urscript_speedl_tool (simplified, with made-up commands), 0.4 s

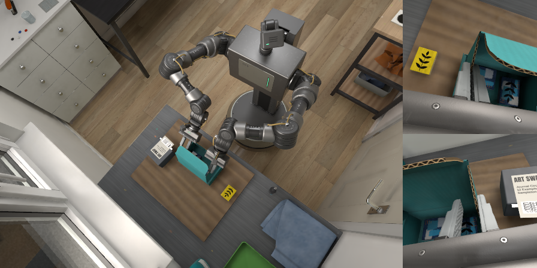R -287 1295 347, -49 51 -70, -82 0 57, 24. L -137 1289 229, -38 76 -53, -81 -1 58, 2. Base. Camera 1478, -14 94 31, 99 14 0

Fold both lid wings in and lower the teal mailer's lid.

right: speedl(in_tool([-0.063, -0.008, -0.034, 0.34, 0.13, -0.18]), a=5)
right: rq_move(189)
left: speedl(in_tool([-0.065, -0.001, -0.008, -0.03, 0.29, -0.01]), a=5)
left: rq_move(248)
set_base([0.000, 0.000, 0.000])
